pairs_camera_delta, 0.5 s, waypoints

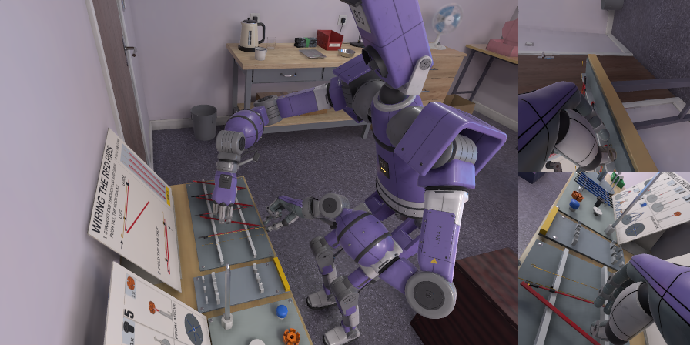R -99 131 909, -14 80 58, -5 58 -81, 17, tips 15 30 124, 24 63 126, 6 62 125, -10 40 66. L 31 161 934, -76 63 14, 34 58 -74, 4, tips 14 -32 125, 16 -60 126, 6 -44 72, -10 -40 64. Base. Camera 710, 7 -80 -60

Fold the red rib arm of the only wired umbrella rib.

R: position x=+18 y=+14 z=+29 rotation rx=-0.1 ry=+6.6 rz=+0.1 grip=-1 index index_x=+0 index_y=+0 index_z=-1 middle middle_x=+0 middle_y=+0 middle_z=+0 ring ring_x=+0 ring_y=+0 ring_z=+0 | L: position x=+25 y=-7 z=-48 rotation rx=+3.8 ry=+10.0 rz=-8.5 grip=+1 thumb thumb_x=+1 thumb_y=+0 thumb_z=-1 index index_x=+0 index_y=-2 index_z=+0 middle middle_x=+0 middle_y=+0 middle_z=+2 ring ring_x=+0 ring_y=+0 ring_z=+2
